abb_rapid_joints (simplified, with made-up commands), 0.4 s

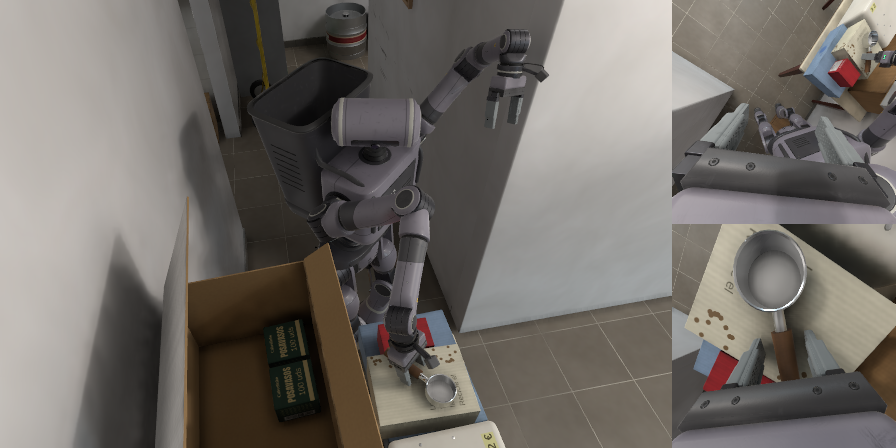R joints 125 -13 121 99 71 64 -70, 455 -442 1067, 24 2 -97, -9 -100 -4, 57. L joints 155 36 -106 75 -36 103 31, 360 182 1423, 17 -34 -92, -34 -90 27, 94. Torso joints 430. Camera 631 -951 2182, -42 54 -73, 81 58 -4
T_ROB_R: MoveAbsJ [125.4,-13.1,120.9,99.2,71.2,63.9,-70.4], v10, fine, tool0;
T_ROB_R: g_MoveTo 56.5;
T_ROB_L: MoveAbsJ [155.4,35.8,-106.0,74.9,-35.9,103.4,31.5], v10, fine, tool0;
T_ROB_L: g_MoveTo 94.0;
Set_torso [430.4];

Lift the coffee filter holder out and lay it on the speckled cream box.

T_ROB_R: MoveAbsJ [130.3,-14.8,116.6,97.0,66.6,70.0,-66.6], v150, fine, tool0;
